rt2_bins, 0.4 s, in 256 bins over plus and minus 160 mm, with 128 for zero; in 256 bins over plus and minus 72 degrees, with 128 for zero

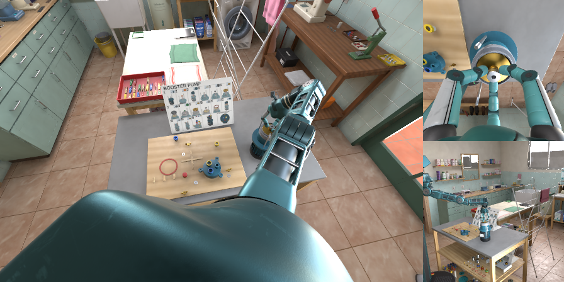R 650 70 250, 0 0 -100, 25 -97 0, 26, tips 0 -21 152, 18 11 153, -18 11 153. Base. Head 34 57. Camera 88 39 866, 45 31 -84, 56 -83 0

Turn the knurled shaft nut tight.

0 128 128 128 128 128 110 243 128 131 127 124 126 126 132 126 126 128 128 128 128 128
